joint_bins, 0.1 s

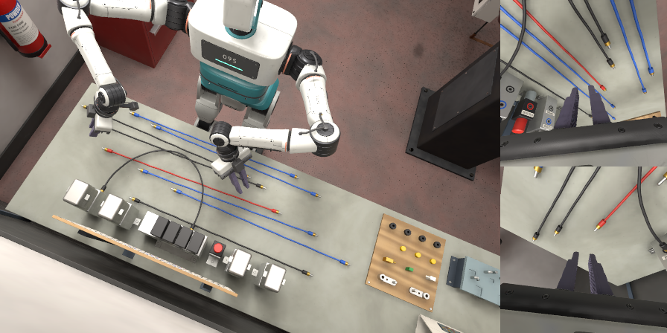R joints 121 51 -125 110 -102 87 -65, 493 -367 123, 24 -42 -87, 86 51 -1, 21. L joints 108 27 -107 108 -98 101 -40, 472 202 123, 25 46 -85, -89 46 -2, 21. Torso joints 381. Base. Camera 780 214 1241, -33 -1 -94, -37 92 12

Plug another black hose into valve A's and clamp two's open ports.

128 129 127 128 130 133 140 42 132 129 123 128 137 127 140 42 127 128 128 128
